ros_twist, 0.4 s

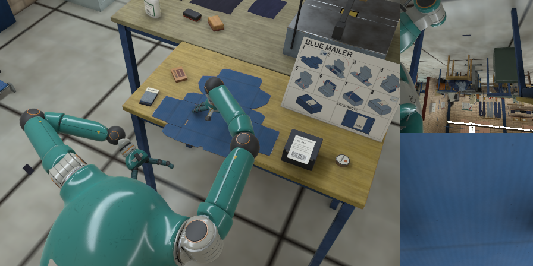R 674 33 798, 22 4 -97, -10 99 2, 126, tips 0 -102 125, 12 104 127, -12 102 129. L 306 95 752, -15 -83 -54, 98 -18 1, 126, tips 0 92 135, 12 -91 136, -12 -91 136. Base. Camera -269 -468 1976, 55 34 -77, 52 -86 -1

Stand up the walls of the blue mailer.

right_twist: {linear: {x: -0.144, y: 0.001, z: -0.001}, angular: {x: -0.03, y: 0.39, z: -0.16}}
right_gripper: {position: 0.126}
right_thumb: {thumb_x: 0.000, thumb_y: 0.000, thumb_z: 0.000}
right_index: {index_x: 0.000, index_y: -0.007, index_z: 0.003}
right_middle: {middle_x: 0.000, middle_y: 0.000, middle_z: 0.000}
left_twist: {linear: {x: 0.000, y: 0.000, z: 0.000}, angular: {x: 0.00, y: 0.00, z: 0.00}}
left_gripper: {position: 0.126}
left_thumb: {thumb_x: 0.000, thumb_y: 0.000, thumb_z: 0.000}
left_index: {index_x: 0.000, index_y: 0.000, index_z: 0.000}
left_middle: {middle_x: 0.000, middle_y: 0.000, middle_z: 0.000}
cmd_vel: {linear: {x: 0.000, y: 0.000}, angular: {z: 0.000}}
